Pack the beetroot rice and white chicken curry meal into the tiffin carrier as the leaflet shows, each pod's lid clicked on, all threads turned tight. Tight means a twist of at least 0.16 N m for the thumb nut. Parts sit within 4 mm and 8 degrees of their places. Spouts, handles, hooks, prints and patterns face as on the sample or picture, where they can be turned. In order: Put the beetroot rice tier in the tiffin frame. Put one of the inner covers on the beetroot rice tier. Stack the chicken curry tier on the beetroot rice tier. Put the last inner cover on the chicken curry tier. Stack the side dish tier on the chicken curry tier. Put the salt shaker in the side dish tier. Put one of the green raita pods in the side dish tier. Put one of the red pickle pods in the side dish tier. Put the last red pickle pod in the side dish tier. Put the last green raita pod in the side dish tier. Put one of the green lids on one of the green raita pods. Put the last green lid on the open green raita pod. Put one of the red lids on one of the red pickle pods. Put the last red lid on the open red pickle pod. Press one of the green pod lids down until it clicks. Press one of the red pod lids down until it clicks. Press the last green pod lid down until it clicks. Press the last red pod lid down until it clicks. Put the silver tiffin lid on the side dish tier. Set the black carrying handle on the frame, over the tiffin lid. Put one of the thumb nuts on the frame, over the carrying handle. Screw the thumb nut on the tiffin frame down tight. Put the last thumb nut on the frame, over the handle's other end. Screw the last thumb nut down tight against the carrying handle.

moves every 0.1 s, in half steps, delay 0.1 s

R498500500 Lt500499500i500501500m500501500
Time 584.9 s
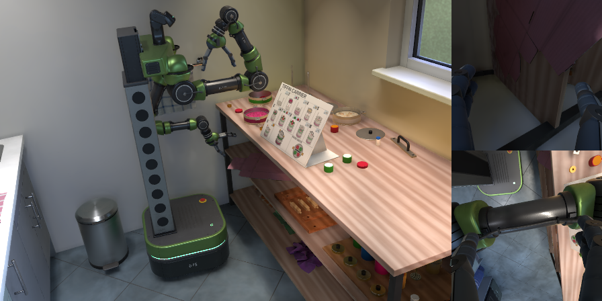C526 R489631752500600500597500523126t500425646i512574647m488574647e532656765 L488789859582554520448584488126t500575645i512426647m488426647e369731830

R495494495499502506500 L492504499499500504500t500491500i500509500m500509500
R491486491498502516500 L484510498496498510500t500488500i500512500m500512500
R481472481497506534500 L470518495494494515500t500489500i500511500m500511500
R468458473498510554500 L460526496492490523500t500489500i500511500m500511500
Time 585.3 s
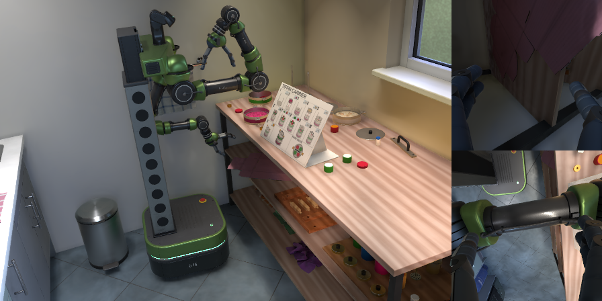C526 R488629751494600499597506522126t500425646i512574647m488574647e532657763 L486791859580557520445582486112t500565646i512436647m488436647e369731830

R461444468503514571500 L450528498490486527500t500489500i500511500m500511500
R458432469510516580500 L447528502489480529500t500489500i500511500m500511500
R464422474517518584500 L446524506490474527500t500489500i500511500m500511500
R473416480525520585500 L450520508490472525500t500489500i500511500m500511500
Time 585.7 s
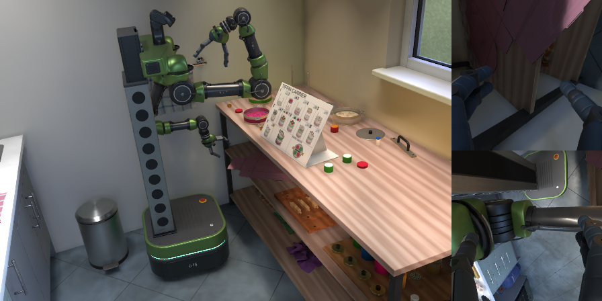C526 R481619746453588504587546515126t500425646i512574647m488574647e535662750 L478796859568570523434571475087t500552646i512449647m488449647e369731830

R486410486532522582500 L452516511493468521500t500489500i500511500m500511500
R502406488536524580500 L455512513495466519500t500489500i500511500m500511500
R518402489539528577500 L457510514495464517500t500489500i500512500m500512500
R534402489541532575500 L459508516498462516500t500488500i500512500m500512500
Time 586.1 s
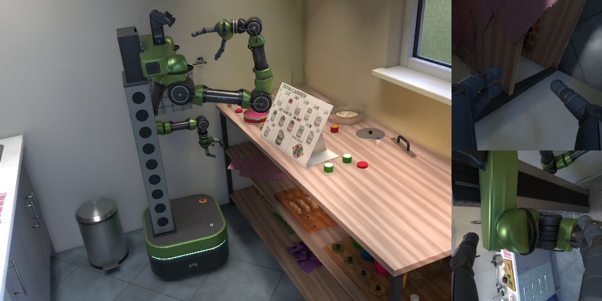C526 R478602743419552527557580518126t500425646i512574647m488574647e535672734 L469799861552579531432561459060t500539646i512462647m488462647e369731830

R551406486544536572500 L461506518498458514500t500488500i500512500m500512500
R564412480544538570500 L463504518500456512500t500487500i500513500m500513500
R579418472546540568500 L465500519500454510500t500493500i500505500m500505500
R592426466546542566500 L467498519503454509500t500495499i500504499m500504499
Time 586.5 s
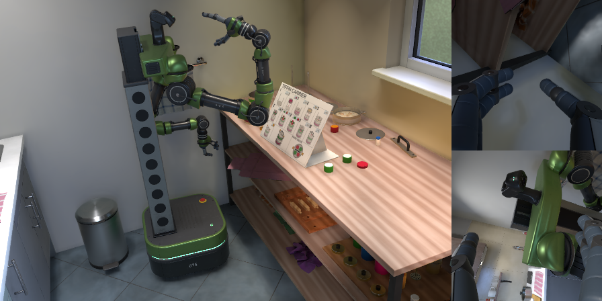C526 R488584741415503553524592532126t500425646i512574647m488574647e530682720 L462800864536583542440555441031t500525646i512476647m488476647e370731829

R604436457545546564500 L469496519503452507500t500495500i500505500m500505500
R613448449543548563500 L471496520503450505500t500496499i500503499m500503499
R621462440541550563500 L471496518506448503500t500494498i500505499m500505499
R628478431541552563500 L473496516506446501500t500498500i500501500m500501500
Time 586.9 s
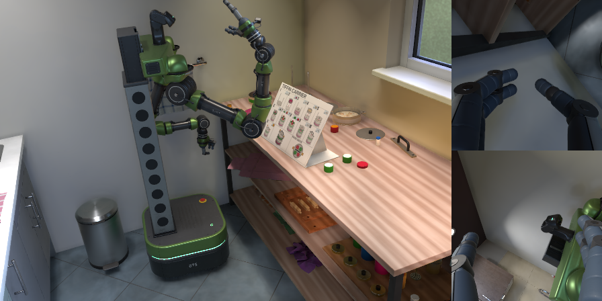C526 R508572733441457568501584554126t500425646i512574647m488574647e523693711 L456800868518584552458554427022t500519645i512480646m488480646e371732829

R634494422539552563500 L475494514506444499500t500496499i500503499m500503499
R637512414537554562500 L476494512506442499500t500502501i500499501m500499501
R633532409533552564500 L476492510507442497500t500498500i500502500m500502500
R630550407528552565500 L478494509507440497500t500502501i500499501m500499501
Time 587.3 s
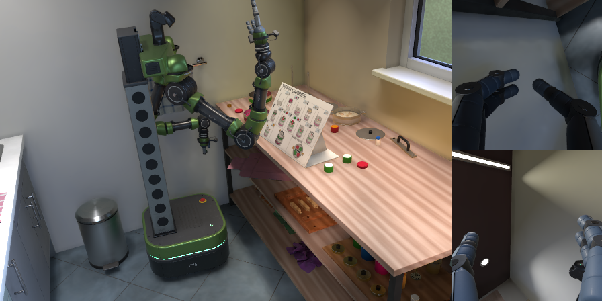C526 R530570721481429567492569572126t500425646i512574647m488574647e515704706 L451799870501582557482557420017t500517645i512482646m488482646e372732829

R622568406526550565500 L481494505505438495500i500501500m500501500
R616582405524548565500 L486494502505436493500
R606598407520546564500 L488494496505436491500
R595610410516544563500 L491494493504434490500
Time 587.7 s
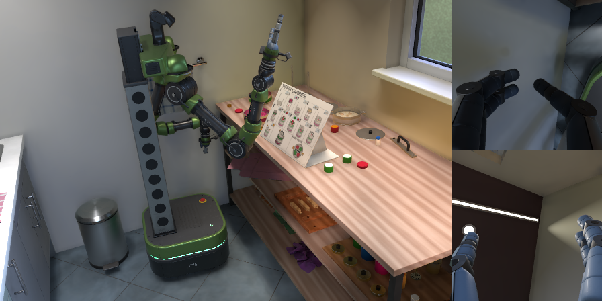C526 R557583701537421550493551586126t500425646i512574647m488574647e506714704 L447798871479580556519560422019t500518646i512482647m488482647e373733828

R583622412515544563500 L494496489502432490500
R572630414513544563500 L496498485502432488500
R558636416509544562500 L501500482500430488500
R545642418507544562500 L508500477498430486500
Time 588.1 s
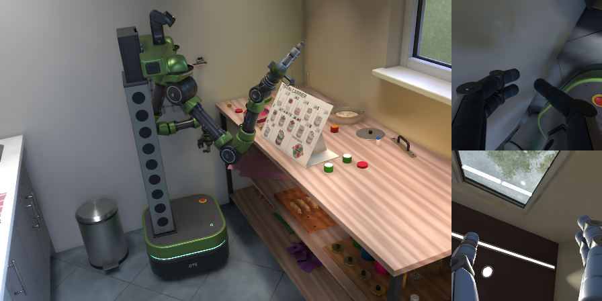C526 R574606684575440528499541591126t500425646i512574647m488574647e497722704 L446797869463581545553559439019t500518646i512482647m488482647e375734829

R529648419506542564500 L514498474496428485500
R516652424506542564500 L521498471495426483500
R501656427506540564500 L525500469493428483500
R488658431507538562500 L529500468490430484500
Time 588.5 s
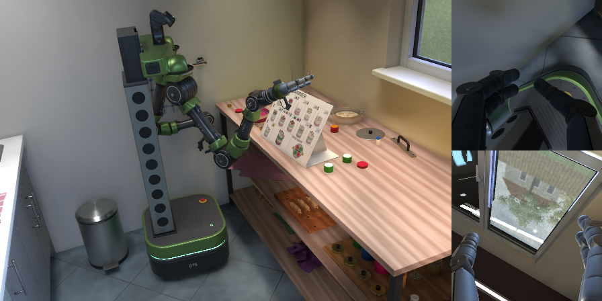C526 R580634669597474503508539592126t500425646i512574647m488574647e489728707 L449797863455586524580551468019t500518646i512482647m488482647e378736829

R473658437507536562500 L529498472492442487500
R460658443508534564500 L523498479494456489500
R447658451508532564500 L514498488495474493500
R434654457510532564500
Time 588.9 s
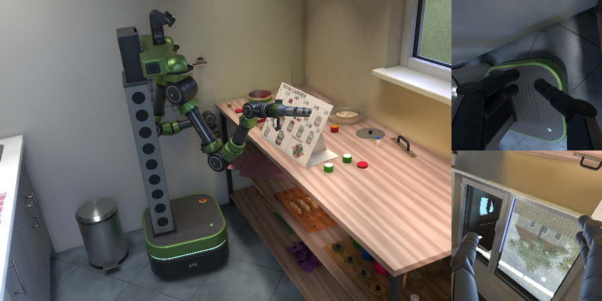C526 R576664657597513481513539591126t500425646i512574647m488574647e481733710 L454797858457590505590543495019t500518646i512482647m488482647e380737830

R422650466510530564500 L500500498498496498500
R411646474512528565500
R399642484514526565500
R392636493516526565500
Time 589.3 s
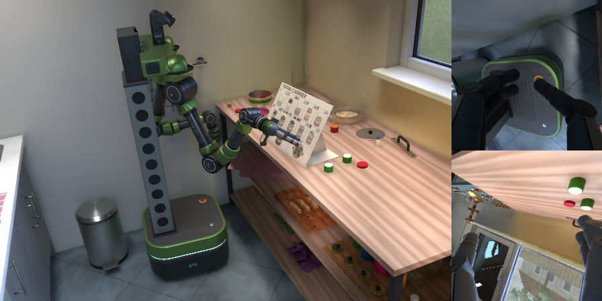C526 R561693650580550467514539591126t500425646i512574647m488574647e474737714 L454797858458591502591542497019t500518646i512482647m488482647e380737829

R386626503516526563500
R387614513519524560500
R400590517517518549500
R425562517515514537500
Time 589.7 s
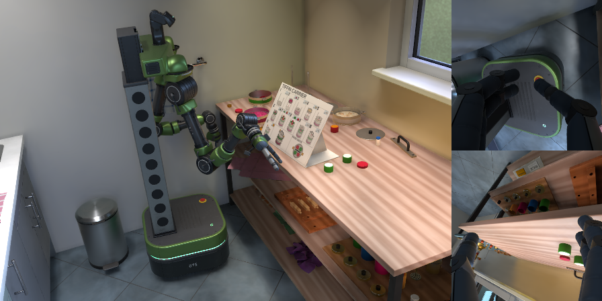C526 R541716651549579464514534593126t500425646i512574647m488574647e467741719 L454797858458591502591542497019t500518646i512482647m488482647e380737829

R454536511509508522500
R477516507
R491504503
hold
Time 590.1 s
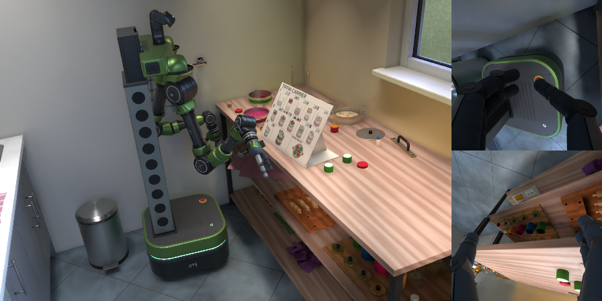C526 R532723652537586466514531594126t500425646i512574647m488574647e463742721 L454797858458591502591542497019t500518646i512482647m488482647e380737829

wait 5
R498496500
R498492500 L500496502
R498488502e502490498 L500490502e502490500
R498480502e502480500 L500480500e500482502
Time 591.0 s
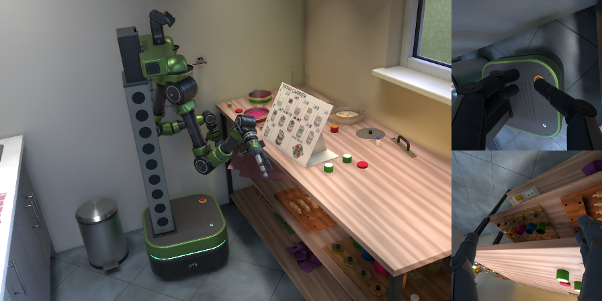C526 R532723652537586466514531594126t500425646i512574647m488574647e464742721 L454797858458591502591542497019t500518646i512482647m488482647e380737829

R498472502e500472500 L500474500e500472502
R498466500e500464500 L498466500e500464502
R498458500e500458500 L498460502e500458500
R500450500e502452498 L498452502e500452500
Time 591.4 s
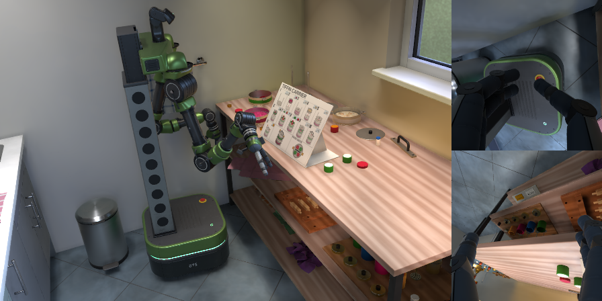C526 R532718652537586466514531594126t500425646i512574647m488574647e464738721 L454792858458591502591542497019t500518646i512482647m488482647e380733829

R498444502e505448497 L500446500e500450500
R498438502e509446495 L500438500e500450502
R498440502e507448495 L500440500e500450502
R498446502e505450497 L498448502e500450500
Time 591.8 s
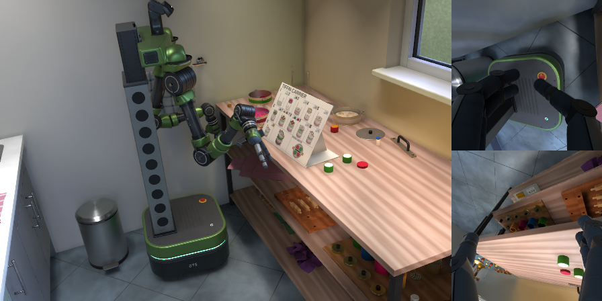C526 R532709652537586466514531594126t500425646i512574647m488574647e464729720 L454783858458591502591542497019t500518646i512482647m488482647e380724829

R498450502e502452500 L498452500e500452500
R498452502e502452500 L498454500e500452500
R498454500e500452500 L498454500e500452502
R498452500e500452500 L498452502e500452500
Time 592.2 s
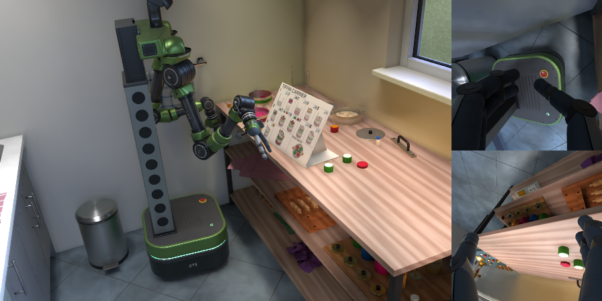C526 R532700652537586466514531594126t500425646i512574647m488574647e465720720 L454774858458591502591542497019t500518646i512482647m488482647e380715829

R498452500e500452500 L498454502e500452500
R498450502e502450498 L498450502e500452500
R498450502e502452500 L500452500e500452502
R498450502e500452500 L500452500e500452502
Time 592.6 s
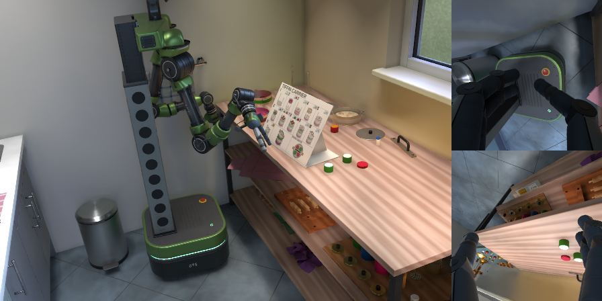C526 R532692652537586466514531594126t500425646i512574647m488574647e465711720 L454766858458591502591542497019t500518646i512482647m488482647e380707829

R498452502e500452500 L500454500e500452502
R498452500e500452500 L498454502e500452500
R498452500e500452500 L498454502e500452500
R498452500e500452500 L498452502e500452500
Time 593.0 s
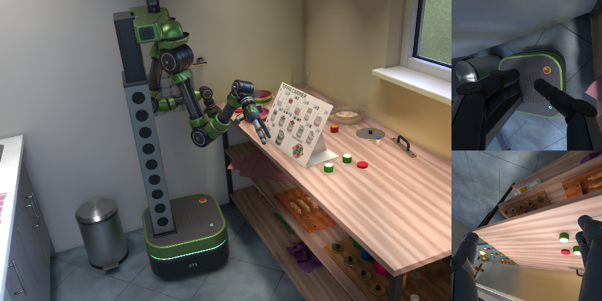C526 R532683652537586466514531594126t500425646i512574647m488574647e465703720 L455757858458591502591542497019t500518646i512482647m488482647e380698829

R498452502e500452500 L498452500e500452502
R498452502e502452500 L498452500e500452502
R498450502e502452500 L498452500e500452502
R498450502e502450498 L500452502e500452500
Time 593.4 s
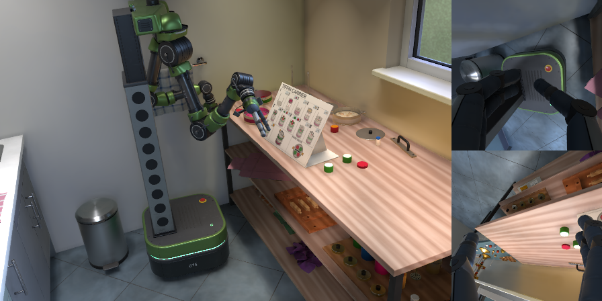C526 R532674652537586466514531594126t500425646i512574647m488574647e465694720 L454748858458591502591542497019t500518646i512482647m488482647e380690829

R498450502e502450500 L500452502e500452500
R498452502e500450500 L498452502e500452500
R498452500e500452500 L498452500e500452502
R498452500e500452500 L498454500e500452502
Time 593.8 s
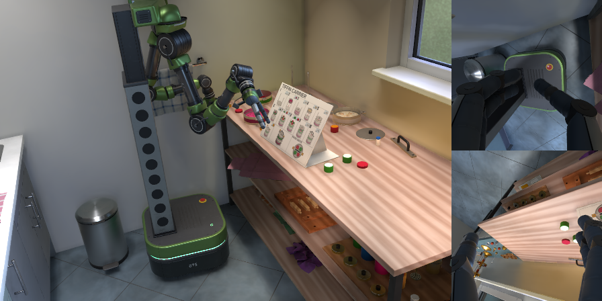C526 R532665652537586466514531594126t500425646i512574647m488574647e465686720 L454739858458591502591542497019t500518646i512482647m488482647e380681829

R498448500e502450498 L498450500e500452502
R498450502e502450498 L498452502e500452500
R498452502e500452500 L498452502e500452500
R498452502e502452500 L498452502e500452500
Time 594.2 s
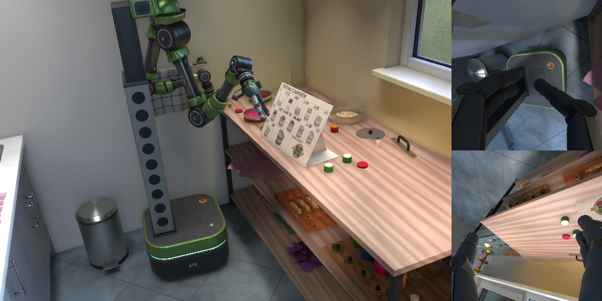C526 R532657652537586466514531594126t500425646i512574647m488574647e465677720 L454731858458591502591542497019t500518646i512482647m488482647e380672829

R498452502e500452500 L498452500e500452502
R498450502e502452500 L500452500e500452502
R498450502e502452500 L500452500e500452502
R498450502e502452500 L500452502e500452500
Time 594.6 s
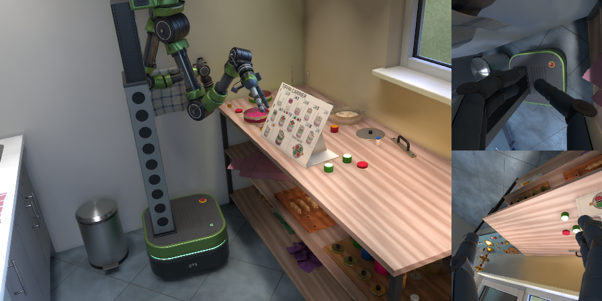C526 R532648652537586466514531594126t500425646i512574647m488574647e465668720 L454722858458591502591542497019t500518646i512482647m488482647e380664829

R498450500e502450498 L498452502e500452500
R498450500e502450498 L498452502e500452500
R498450500e500450500 L498452500e500452500
R498450502e500450500 L498452500e500450502
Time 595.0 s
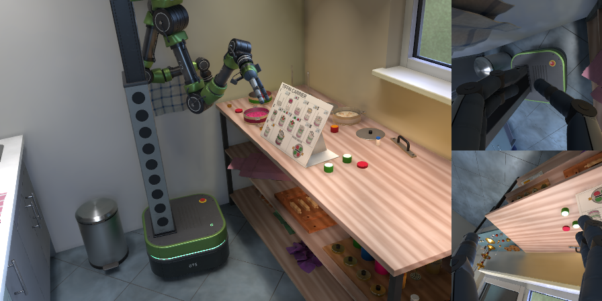C526 R532640652537586466514531594126t500425646i512574647m488574647e465660720 L455713858458591502591542497019t500518646i512482647m488482647e380655829

R496450501e500450500 L498450500e500450502
R496450501e500450500 L498450502e500450500
R498452502e500450500 L498452502e500450500
R498458502e495452503 L498458502e500450500
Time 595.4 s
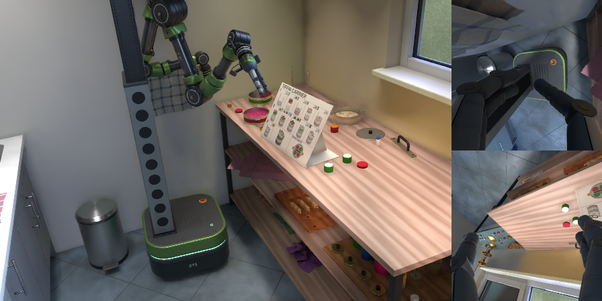C526 R532631652537586466514531594126t500425646i512574647m488574647e465651720 L455705858458591502591542497019t500518646i512482647m488482647e380646830

R498466502e493456505 L498466502e500454500
R498472502e495466503 L498476502e500466500
R498480502e500478500 L498484500e500478502
R498488502500500500500e502490498 L498490500
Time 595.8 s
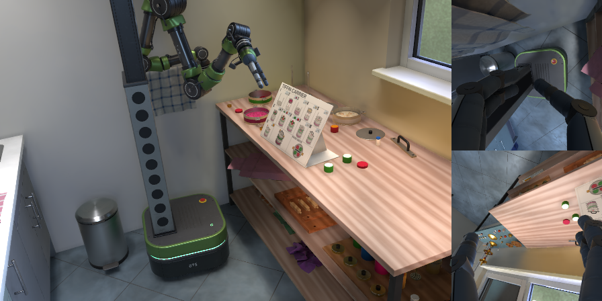C526 R532624652537586466514531594126t500425646i512574647m488574647e463643721 L454698858458591502591542497019t500518646i512482647m488482647e380638829

hold
hold
hold
Rt500502500i500498500m500498500 L498478502
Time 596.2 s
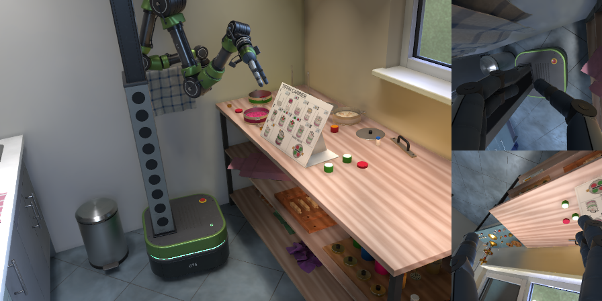C526 R532623653537587466514531594126t500425646i512574647m488574647e464642721 L454697858458591502591542497019t500518646i512482647m488482647e380637829

Rt500511500i500489500m500489500 L498456502
Rt500512500i500488500m500488500 L500428502
Rt500511499i500489499m500489499 L498408500
Rt500510499i500490499m500490499 L498396500
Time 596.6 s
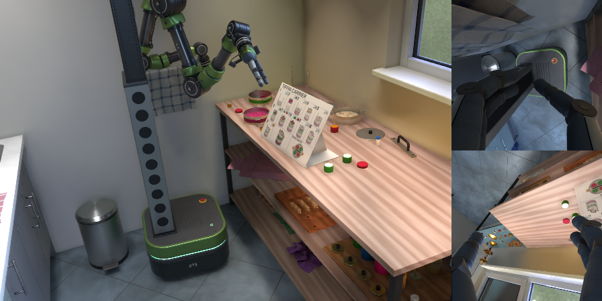C526 R532623653537587466514531594113t500434646i512564647m488564647e464642721 L454691858458591502591542497019t500518646i512482647m488482647e380637829

Rt500511500i500489500m500489500 L498394500
Rt500512500i500488500m500488500 L498410502
Rt500513500i500487500m500487500 L498430502
Rt500512500i500488500m500488500 L498460502
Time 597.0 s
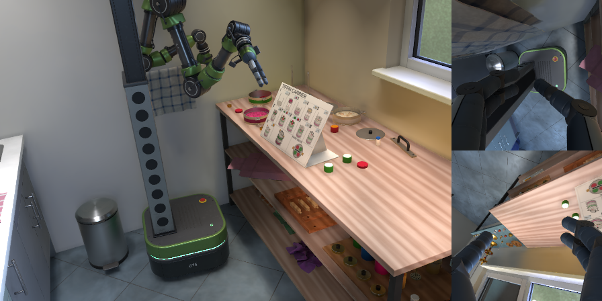C526 R532623652537587466514531594087t500447646i512551647m488551647e464642721 L455673858459591502591542497019t500518646i512482647m488482647e383638830

Rt500512500i500488500m500488500
Rt500512500i500488500m500488500
Rt500512500i500488500m500488500
Rt500505500i500497500m500497500
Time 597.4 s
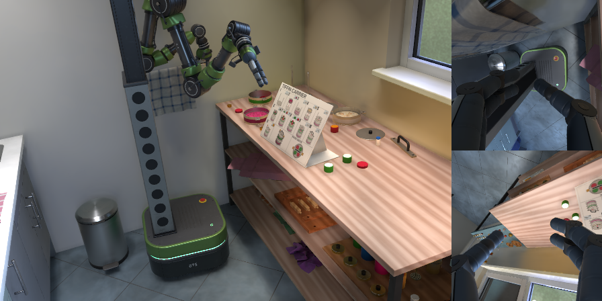C526 R532623653537587466514531594058t500462645i512537647m488537647e464642721 L455668858458591502591542497019t500518646i512482647m488482647e385639831

Rt500504499i500497499m500497499
Rt500503500i500497500m500497500
Rt500505500i500495500m500495500 L498498502
R496498501
Rt500502500i500499500m500499500 L496498501
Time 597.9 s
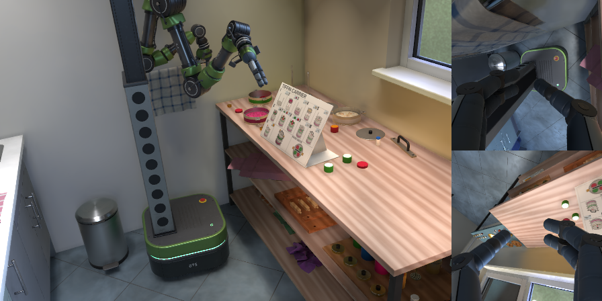C526 R532623652537587466514531594042t500471645i512529646m488529646e464642721 L454668858458591502591542497019t500518646i512482647m488482647e385639831

Rt500505499i500496499m500496499
Rt500501500i500499500m500499500
Rt500504499i500497500m500497500 L498500502
Rt500498501i500500501m500500501
